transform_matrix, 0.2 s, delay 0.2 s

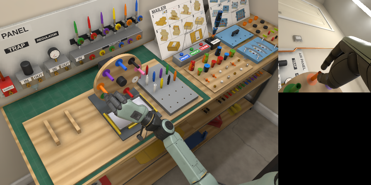R 361 -595 1001, 32 -95 6, 66 27 70, 2, tips 20 41 149, 22 72 150, 8 53 90, -14 48 80. Base. Camera 517 27 1732, -28 -61 -74, -92 39 3
matrix: 0.682 0.658 0.318 0.361 0.182 0.269 -0.946 -0.595 -0.708 0.703 0.063 1.001; gripper: 0.002; thumb: 0.020 0.041 0.149; index: 0.022 0.072 0.150; middle: 0.008 0.053 0.090; ring: -0.014 0.048 0.080
base: 0.000 0.000 0.000

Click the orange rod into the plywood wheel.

matrix: 0.682 0.658 0.319 0.362 0.182 0.269 -0.946 -0.598 -0.708 0.703 0.063 1.001; gripper: 0.000; thumb: 0.019 0.048 0.149; index: 0.022 0.064 0.150; middle: 0.008 0.052 0.089
